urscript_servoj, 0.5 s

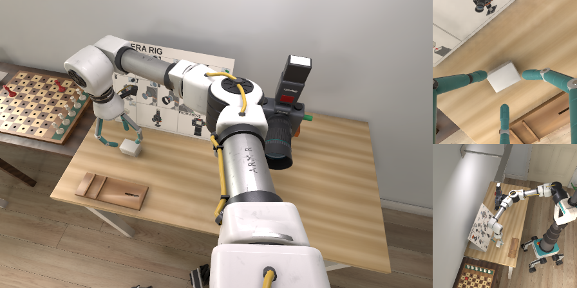R joints 74 19 -82 64 -106 85 50, 618 -27 87, 1 0 -100, -100 9 -1, 64, tips 0 -38 199, 33 19 200, -33 19 199. Torso joints 397. Base. Camera 116 -180 767, 50 -16 -85, -27 -96 2
servoj([1.2892, 0.3290, -1.4314, 1.1142, -1.8563, 1.4787, 0.8721])
rq_move(162)
set_thumb([0.000, -0.038, 0.199])
set_index([0.033, 0.019, 0.200])
set_middle([-0.033, 0.019, 0.199])
set_torso([0.397])
set_base([0.000, 0.000, 0.0000])

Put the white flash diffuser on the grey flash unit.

servoj([1.2177, 0.3045, -1.4452, 1.0252, -1.8713, 1.3965, 0.8087])
set_thumb([0.000, -0.039, 0.199])
set_index([0.034, 0.019, 0.200])
set_middle([-0.034, 0.019, 0.199])
set_base([0.000, 0.000, -0.0004])
